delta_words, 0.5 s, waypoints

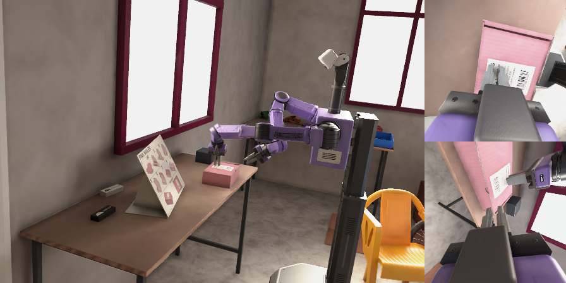R 253 592 2082, -67 59 45, -59 -79 16, 12. L 87 641 2142, 9 94 33, 96 0 -26, 12. Base. Camera 731, 2 23 97, 100 -9 0

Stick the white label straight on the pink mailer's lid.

R left 2 down 1 away 1 tipaway 0 L right 3 up 15 near 1 tipaway 0 open 1 B500500500
